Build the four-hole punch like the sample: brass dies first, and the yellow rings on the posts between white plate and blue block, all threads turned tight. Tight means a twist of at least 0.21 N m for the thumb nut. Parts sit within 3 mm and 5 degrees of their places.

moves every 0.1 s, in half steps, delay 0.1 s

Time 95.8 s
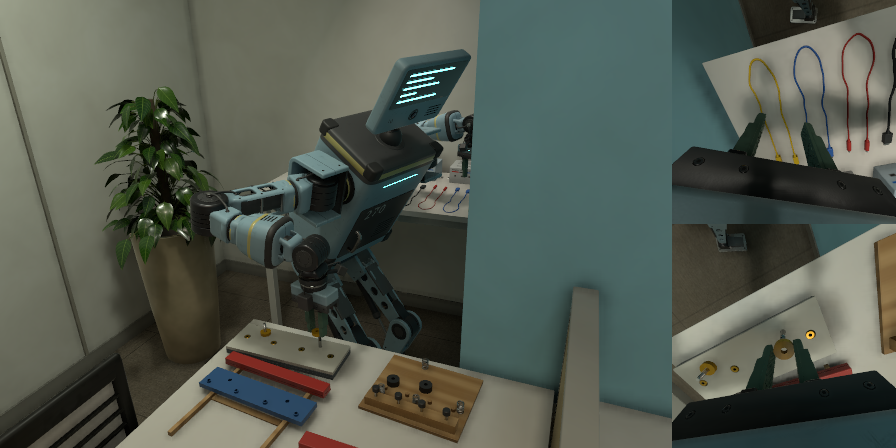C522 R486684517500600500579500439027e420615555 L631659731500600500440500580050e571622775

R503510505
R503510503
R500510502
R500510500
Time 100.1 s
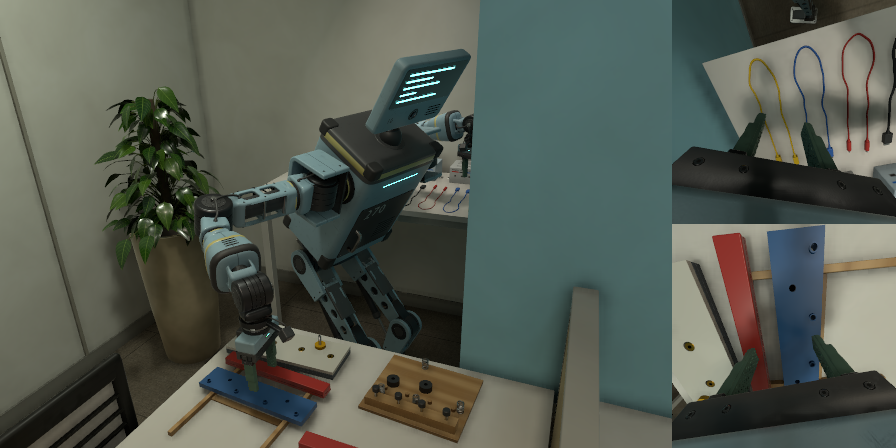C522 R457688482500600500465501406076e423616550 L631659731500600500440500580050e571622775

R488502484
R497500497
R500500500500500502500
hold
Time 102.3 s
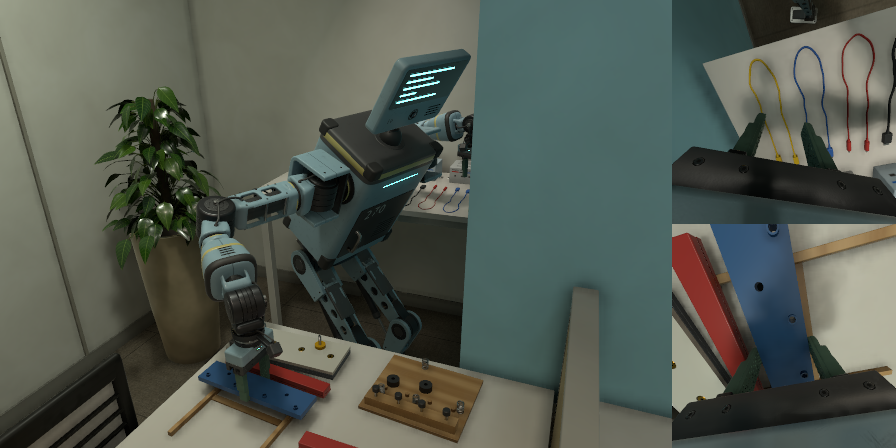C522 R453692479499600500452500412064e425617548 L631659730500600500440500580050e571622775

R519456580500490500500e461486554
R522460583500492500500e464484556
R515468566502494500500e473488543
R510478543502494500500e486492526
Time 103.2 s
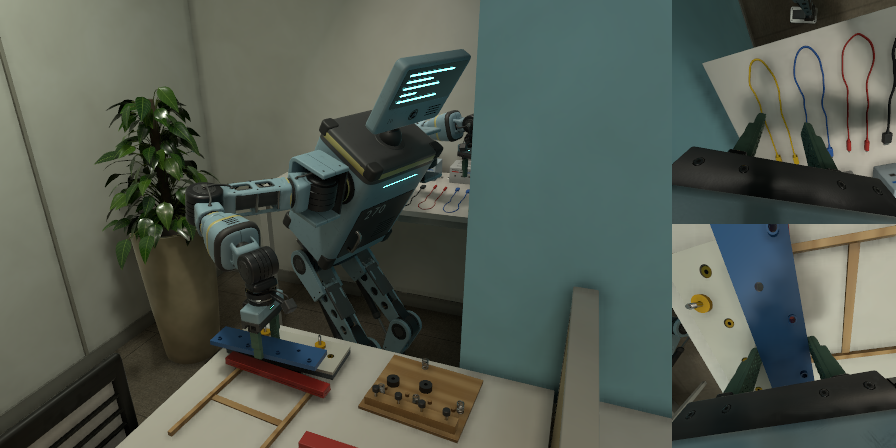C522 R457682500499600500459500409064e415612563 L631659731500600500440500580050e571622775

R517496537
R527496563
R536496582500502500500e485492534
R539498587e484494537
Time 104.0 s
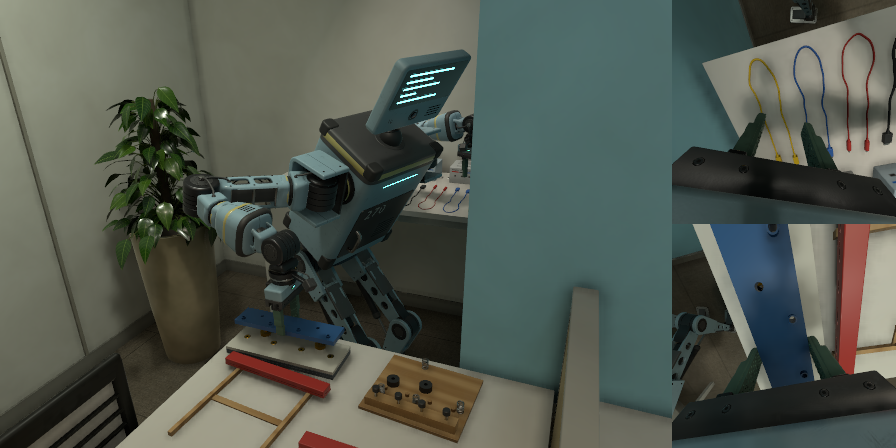C522 R468683523500600499459499409064e411609573 L631659731500600500440500580050e571622775

hold
R500496500
hold
hold
R500500500
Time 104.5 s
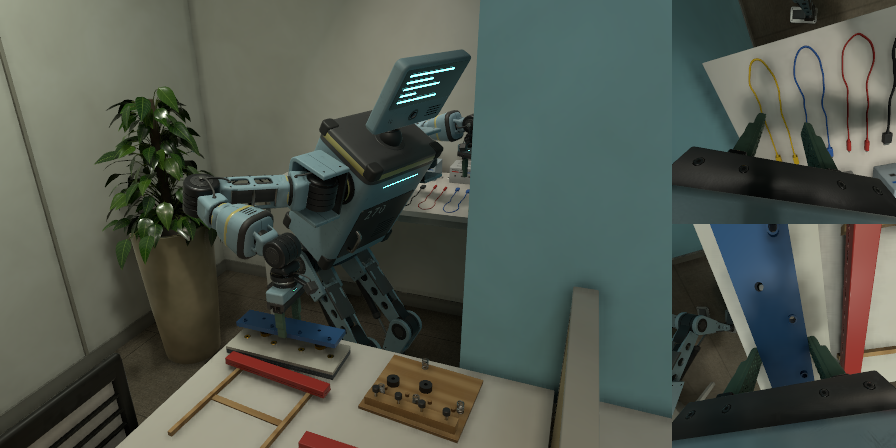C522 R468685524500600500459500409064e411609573 L631659731500600500440500580050e571622775

R500504500
R500506500
R500506500
R500508500
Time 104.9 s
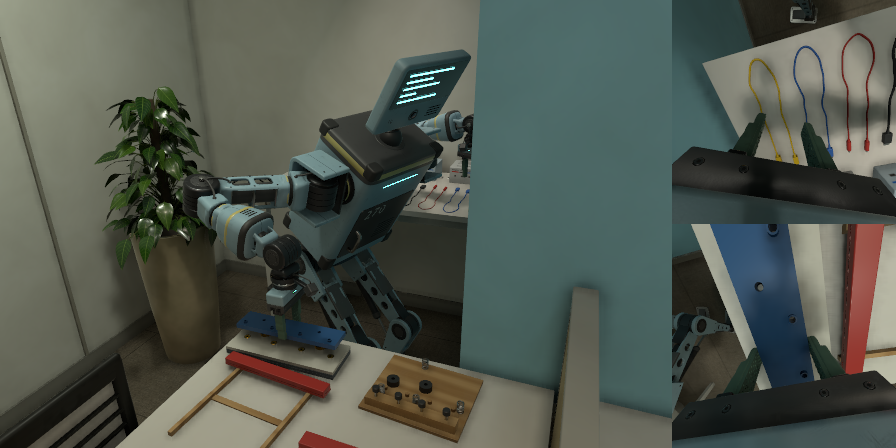C522 R468686524500600500459500409064e411609572 L631659731500600500440500580050e571622775

R500508500
R500506500
R500506500
R500506502
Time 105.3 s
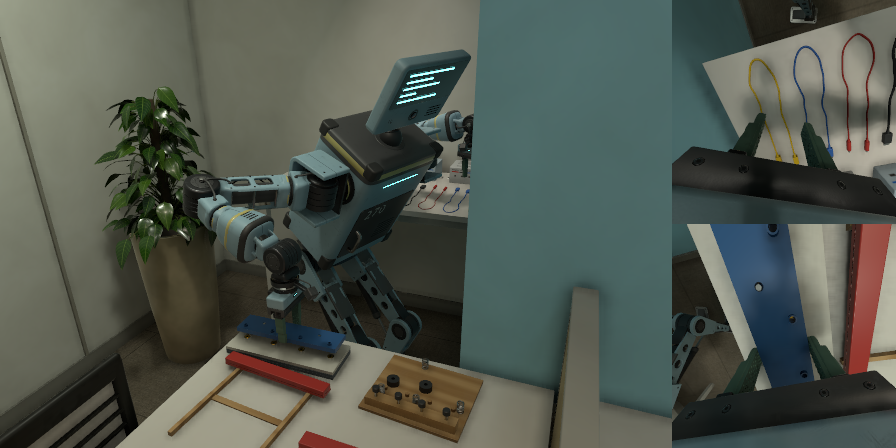C522 R468689524500600500459500409064e412609571 L631659731500600500440500580050e571622775

R500508502
R500510500
R500510500
R500496500500500500500
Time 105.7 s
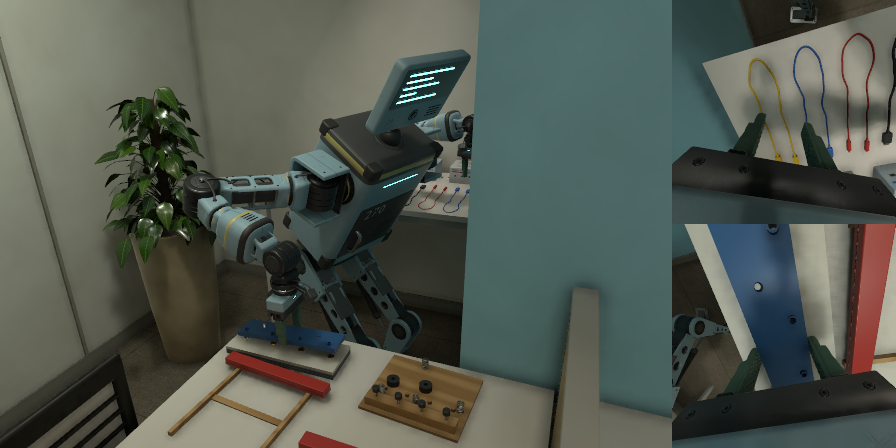C522 R468690524501600500459500409064e412609571 L631659731500600500440500580050e571622775

R500496500500500502500
hold
hold
hold
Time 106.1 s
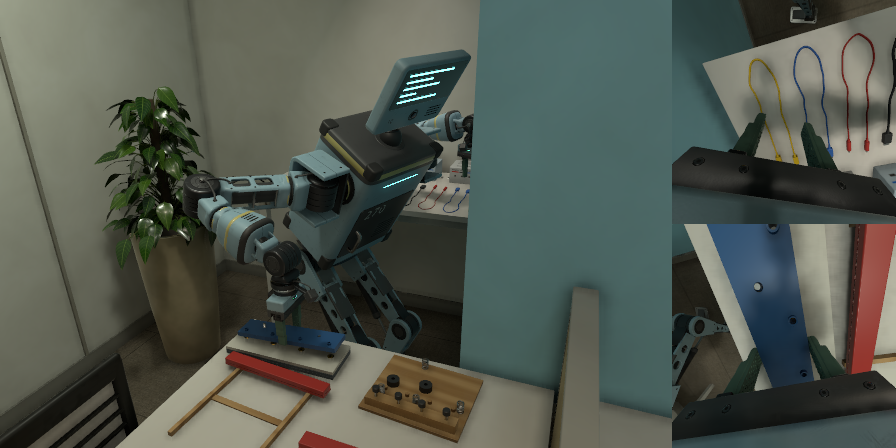C522 R468690524500600500459500409064e412609571 L631659731500600500440500580050e571622775

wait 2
R502498500
R504498501
R502498500
R498500499
R499498496
R501498496
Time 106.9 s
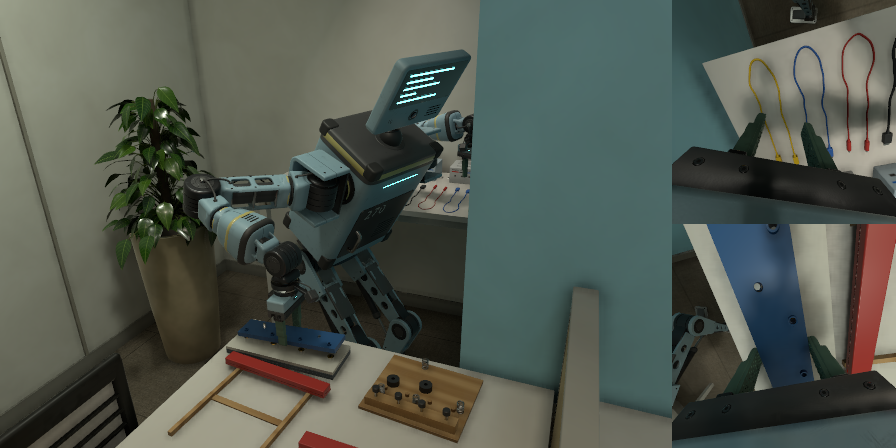C522 R468691524500600500459500409064e412609571 L631659731500600500440500580050e571622775

R502498500
R501498504
R500502502
R500506500
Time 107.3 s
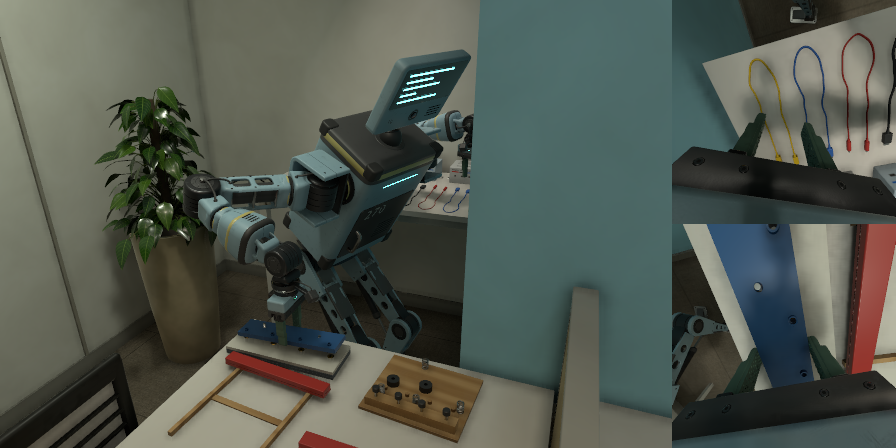C522 R468691524499600500459500409064e412609571 L631659731500600500440500580050e571622775

R501508498
R500508498
R500506500
hold
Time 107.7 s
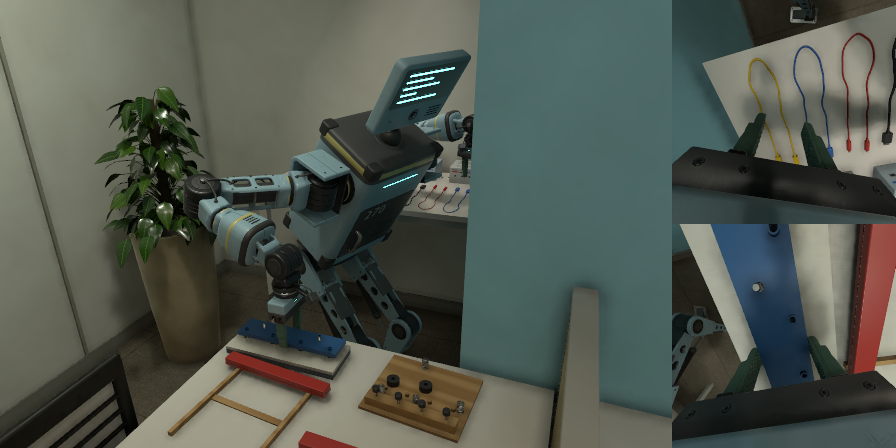C522 R468692524499600500459500409064e412609570 L631659731500600500440500580050e571622775

R500498500500500500500
hold
hold
hold
hold
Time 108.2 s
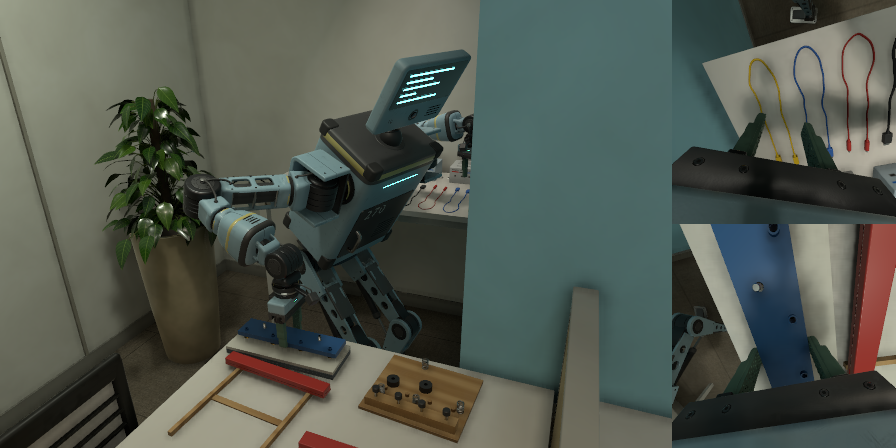C522 R468692524499600500459500409064e412609570 L631659731500600500440500580050e571622775

hold
R500498500500500500510
R500500500500500498508
hold
R498488500
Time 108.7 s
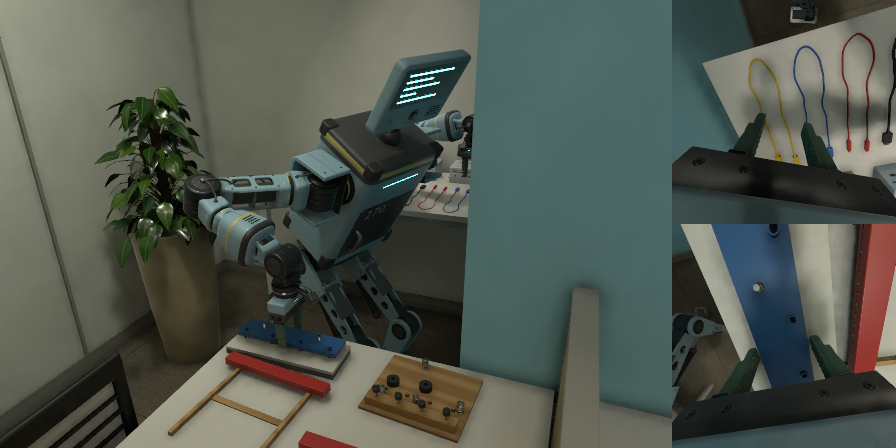C522 R468692524500600500459500409072e412609570 L631659731500600500440500580050e571622775

R500464500500500500466
R513456493500494500500
R532462480500482500500
R555476464500468500500
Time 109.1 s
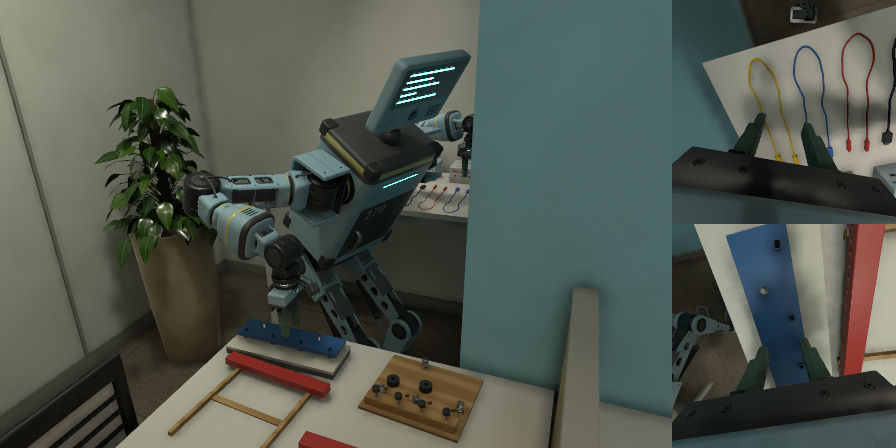C522 R470685523500600500462500407038e412608571 L631659731500600500440500580050e571622775

R573490454500458500500
R583500450500452500500
R584502447498450500500
R582504448498450500500
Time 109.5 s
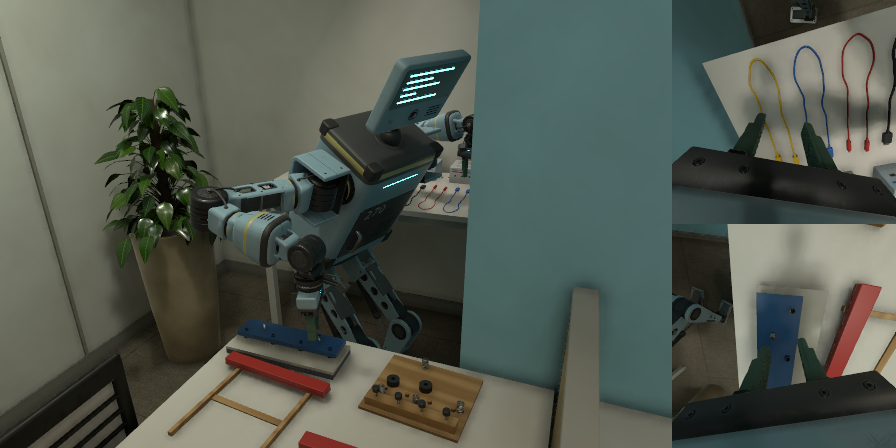C522 R484683514500600500489500401038e420613555 L631659731500600500440500580050e571622775

R582508448500452500500
R584512447500452500500
R584512447498452500500
R584512447498452499500e576528445
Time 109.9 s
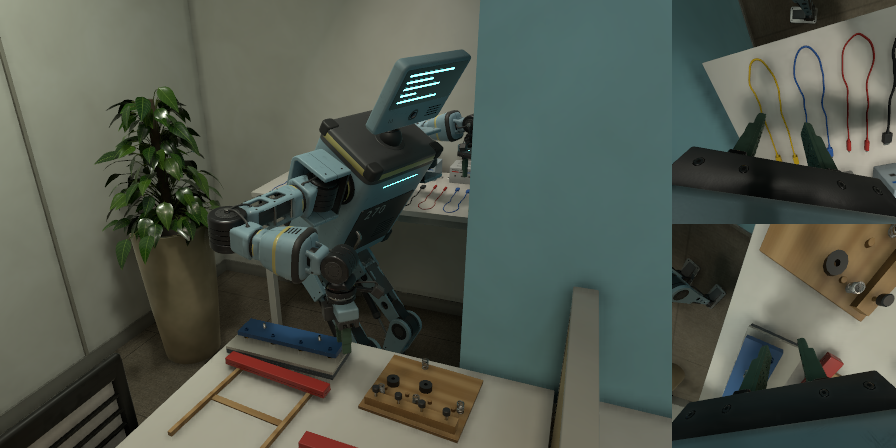C522 R505685501500600500531500405038e434621539 L631659731500600500440500580050e571622775

R582512448500450498500e581522450
R581514450500450500500
R573518454498452500500
R557520464498464499500
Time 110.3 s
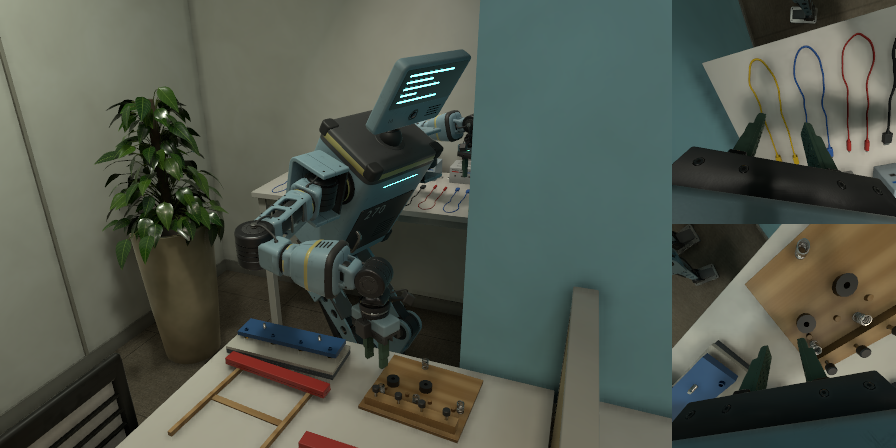C522 R523688490500600501564500423038e452627527 L631659731500600500440500580050e571622775

R534526478498482500500
R514524491
hold
R500502500500500498500
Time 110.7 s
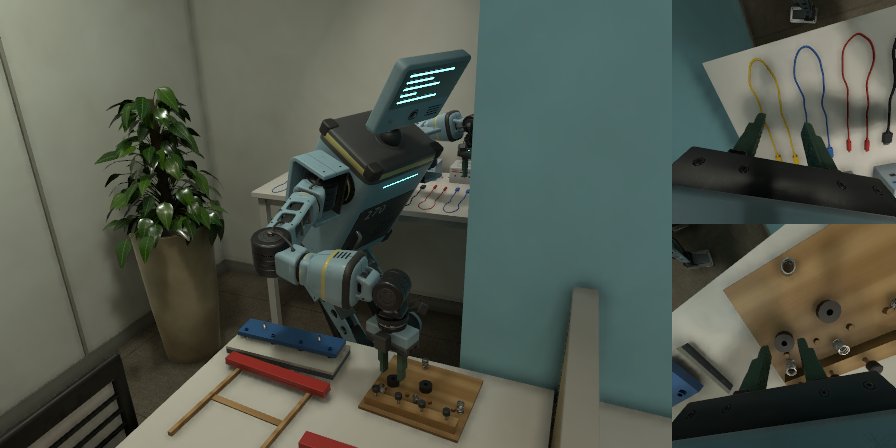C522 R530693486500600500573500432038e462630524 L631659731500600500440500580050e571622775

hold
hold
R500506500
R502516500
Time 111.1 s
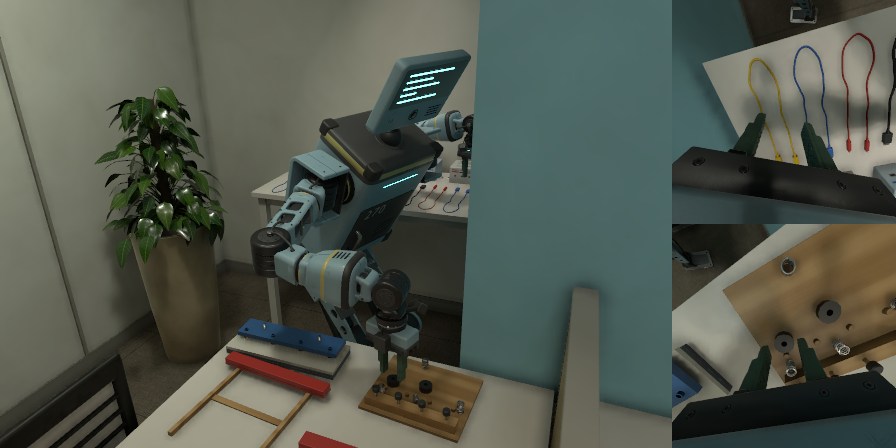C522 R530693486501600500573499432038e462630524 L631659731500600500440500580050e571622775

R502522500
R502522500
R500518500
hold
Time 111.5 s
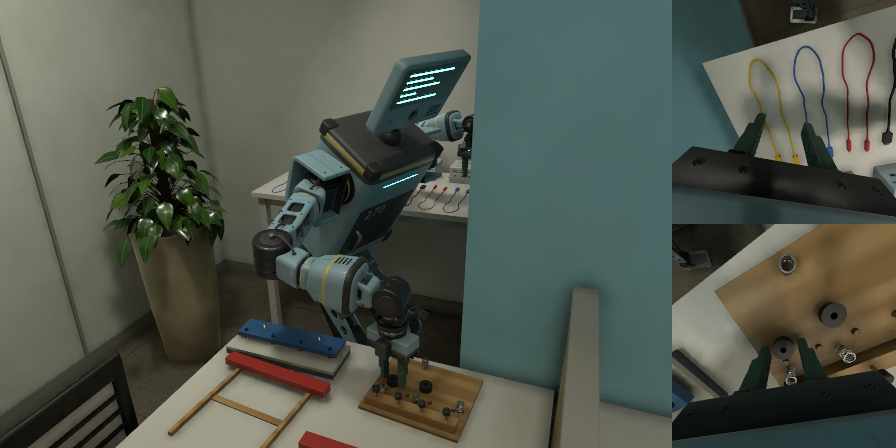C522 R530697486501600500573499432038e462631524 L631659731500600500440500580050e571622775

hold
R500498500500500500479
hold
hold
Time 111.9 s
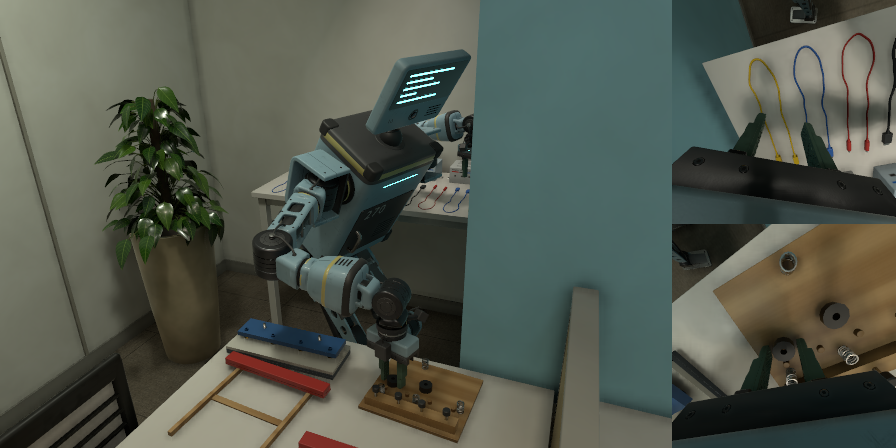C522 R530698486501600500573499432030e462632524 L631659731500600500440500580050e571622775

hold
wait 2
R500478500
R497456503
R478450513500490500500
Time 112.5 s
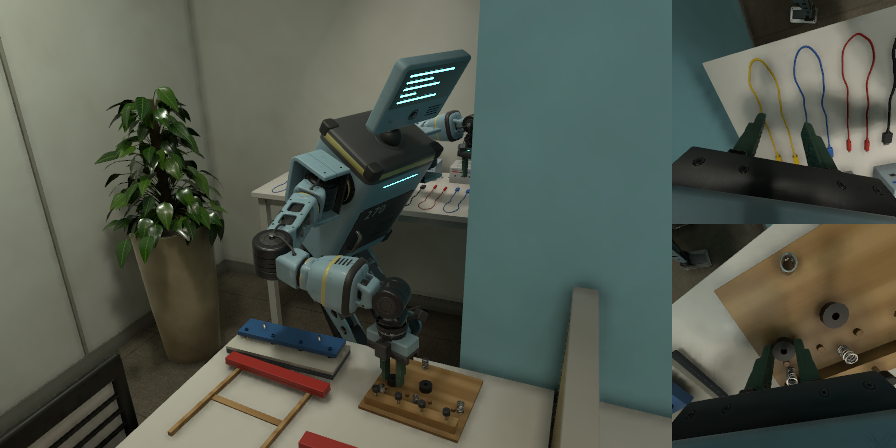C522 R530696486501600500573499432029e462631524 L631659731500600500440500580050e571622775

R456460525500480500500
R434472536500470500500
R418482546500462502500
R411486550500458502500
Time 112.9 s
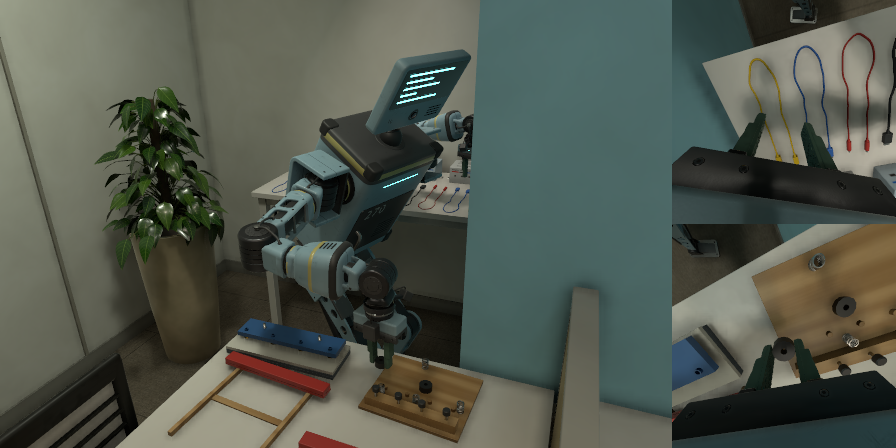C522 R521687491501600499582499443029e452627528 L631659731500600500440500580050e571622775

R411486550500458500500
R411488552502460500500
R411488552502460501500
R413490549500458502500e430468570
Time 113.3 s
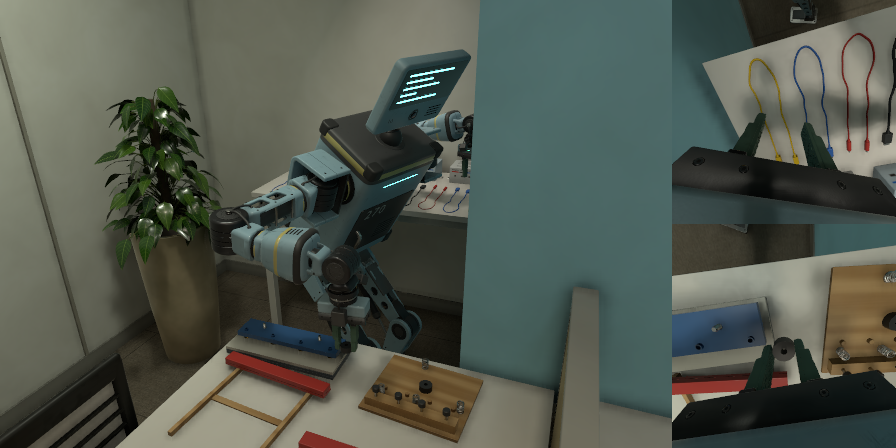C522 R501684502501600499596499471029e433620540 L631659731500600500440500580050e571622775

R413494549500458500500e436472577
R411498550500458500500e440470584
R411500550500458500500e445472589
R411500550500460500500e453470591
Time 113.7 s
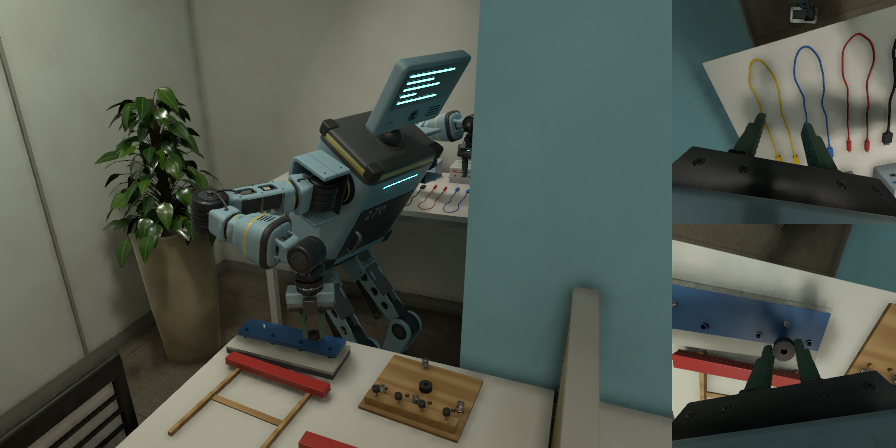C522 R482682513501600499600499503029e419613557 L631659731500600500440500580050e571622775

R413502549500460502500e460472592
R414502547500458502500e470474589
R422502543500460500500e477480586
R442504532500472500500e486488563
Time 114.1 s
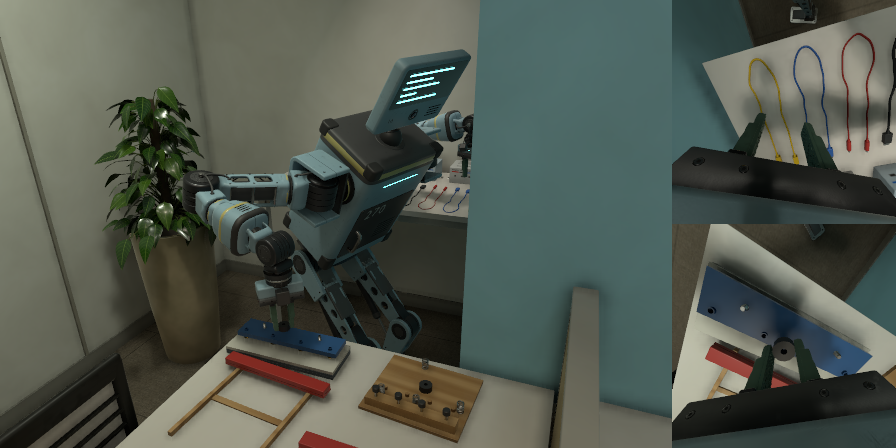C522 R463683524501600499594499534029e410607577 L631659731500600500440500580050e571622775

R465506518500484502500
R483506508
hold
hold
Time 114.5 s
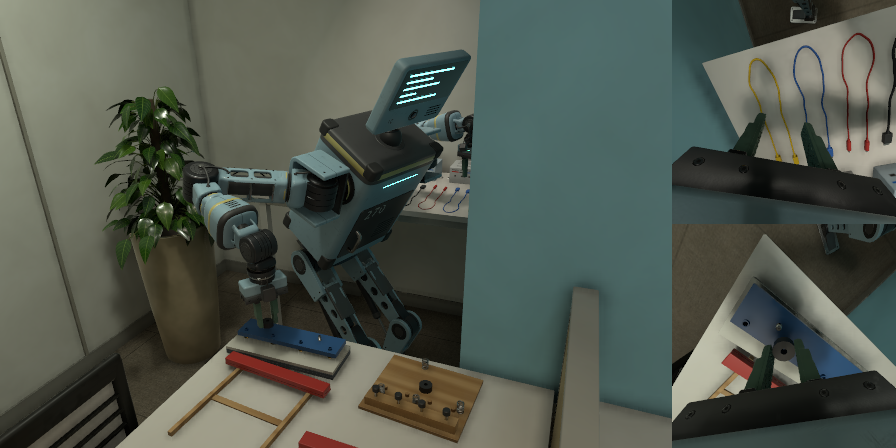C522 R454684529501600500588500547029e408605587 L631659731500600500440500580050e571622775

hold
R500498502
R497498507
R494500510
R494500510
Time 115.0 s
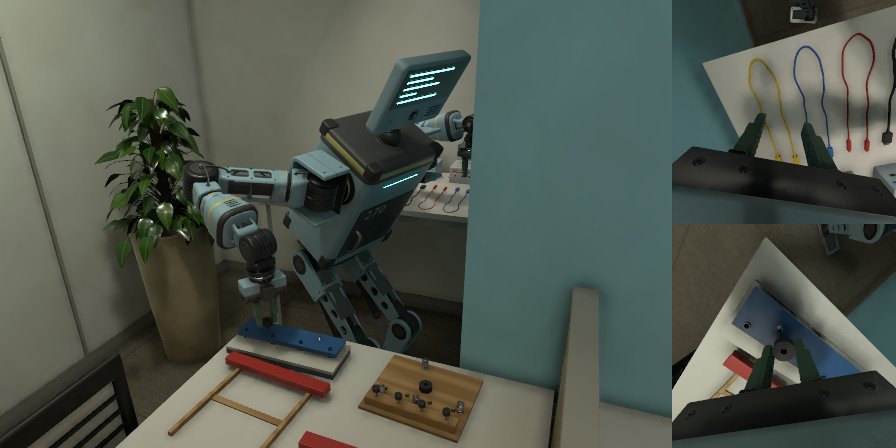C522 R453683530500600500588500547029e408605588 L631659731500600500440500580050e571622775

R496500509
R494500510
R494500510
R494498512
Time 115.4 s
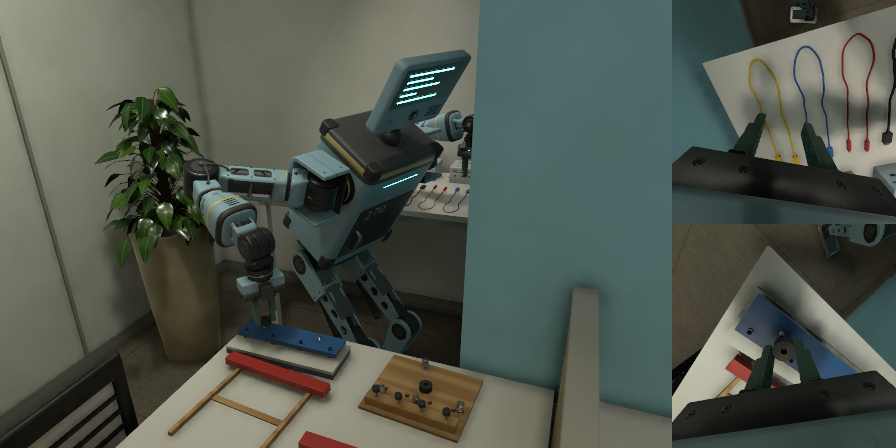C522 R452683532500600500588500547029e407604590 L631659731500600500440500580050e571622775

R494500510
R496504507
R497508505
R499510502
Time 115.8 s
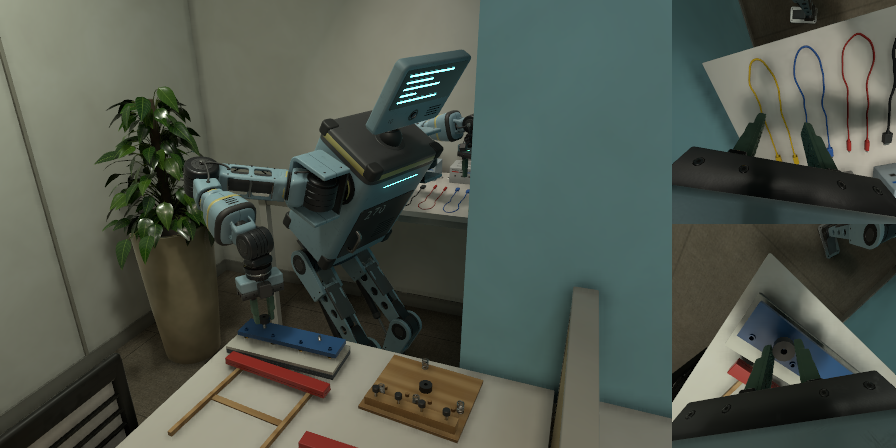C522 R451684534500600500588500547029e407603593 L631659731500600500440500580050e571622775

R500510500
R502510500
R500512500
R500512500
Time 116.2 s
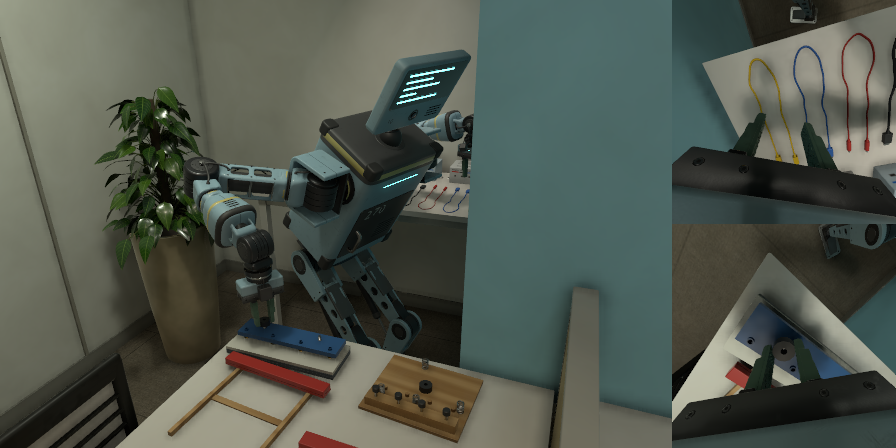C522 R451686534500600500588500547029e407603592 L631659731500600500440500580050e571622775

R500510500e498510499
R500500500e500500500
hold
hold
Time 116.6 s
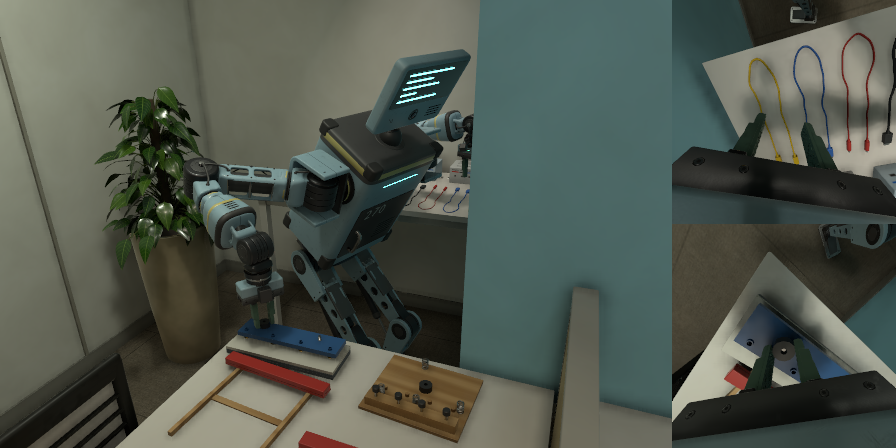C522 R451687534500600500588500547029e407604592 L631659731500600500440500580050e571622775

hold
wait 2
R502500500500548498500
R502500500500598498500e500502502
R502500500502616500500
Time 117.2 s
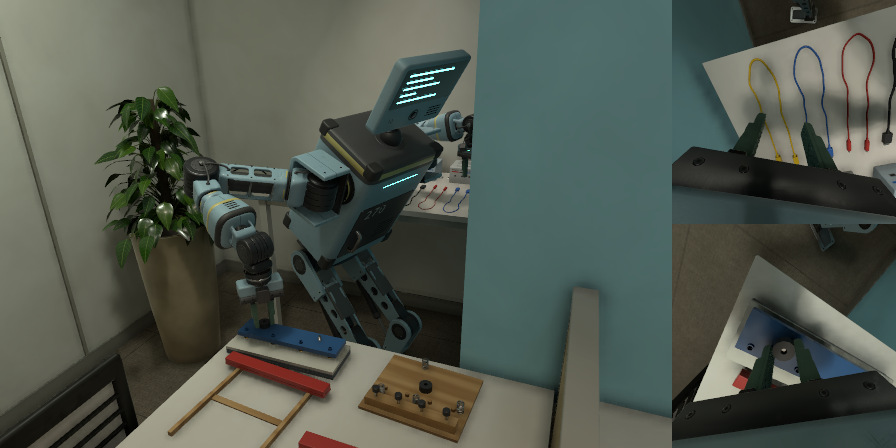C522 R451687534500600499597500523029e407603592 L631659731500600500440500580050e571622775

R502500500501618498500e498506500
R502500500500618498500
R502500500500618498500e499506502
R502500500501618498500
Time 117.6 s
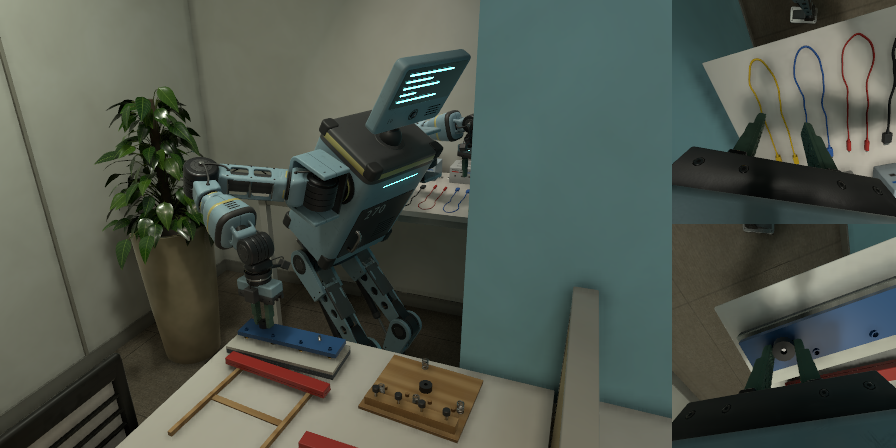C522 R450687534500600500579500439029e407603591 L631659731500600500440500580050e571622775

R502500500501618498500e499508502
R502500500500618498500
R502500500500618498500e499506504
R502500500500618498500
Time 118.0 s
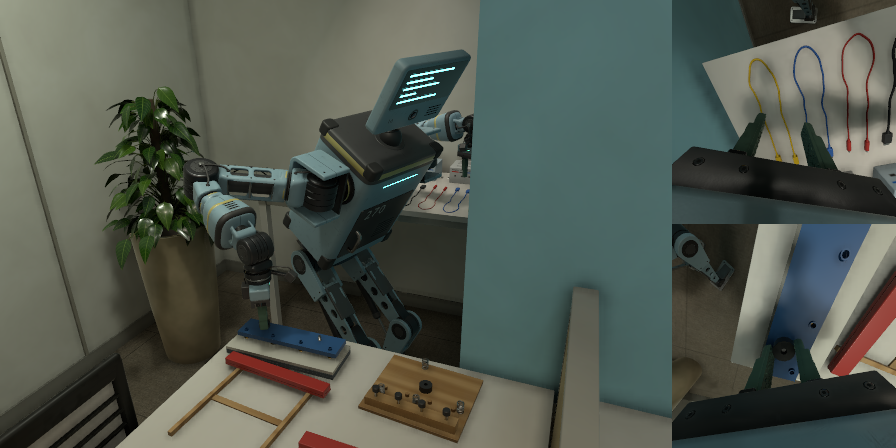C522 R450687534500600500502500400029e407604592 L631659731500600500440500580050e571622775

R504500499500618498500e499506502
R504500499500616498500
R502500500500616498500e499508502
R501500498500618498500
